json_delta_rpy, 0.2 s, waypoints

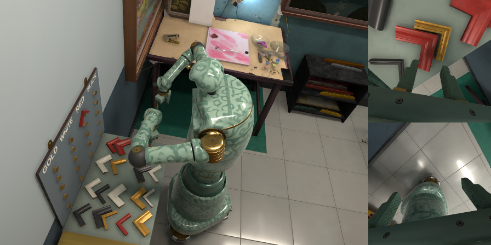R 300 -377 -8, 0 1 -100, -56 -83 0, 110. L 372 -20 77, 13 -2 -99, 58 -81 9, 40. Base. Camera 322 1000 1389, -9 -67 -74, -99 0 12

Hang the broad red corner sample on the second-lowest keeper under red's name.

{"right": {"position": {"x": 0.0, "y": 0.1, "z": -0.1}}, "left": {"position": {"x": -9.2, "y": -4.4, "z": -16.7}, "rotation": {"roll": 0.8, "pitch": 6.5, "yaw": -0.3}}, "base": {"forward": 0.1, "left": 0.1, "turn_left": 0.0}}
